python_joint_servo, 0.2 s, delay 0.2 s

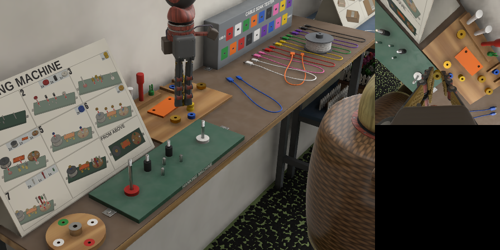R joints -11 15 27 101 -1 37 -38, 545 95 106, 0 -1 -100, 76 -65 1, 19. Torso joints 254. Base. Camera -178 1136 761, 48 -71 -51, -83 -56 0
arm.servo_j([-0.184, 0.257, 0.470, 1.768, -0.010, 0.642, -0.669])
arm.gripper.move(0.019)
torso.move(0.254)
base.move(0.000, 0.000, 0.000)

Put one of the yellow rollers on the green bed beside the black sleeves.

arm.servo_j([-0.360, 0.249, 0.473, 1.773, 0.015, 0.650, -0.572])
arm.gripper.move(0.000)
